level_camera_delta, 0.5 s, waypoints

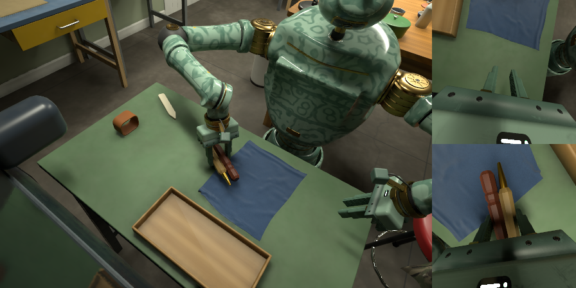R 52 626 473, 11 97 -23, -90 0 -44, 48. L 350 545 280, -41 87 29, 59 0 81, 26. Base. Camera 1505, 5 76 64, 100 -7 0

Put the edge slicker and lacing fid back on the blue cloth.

R581502444500461500460 L500500500500500500500 B500500500
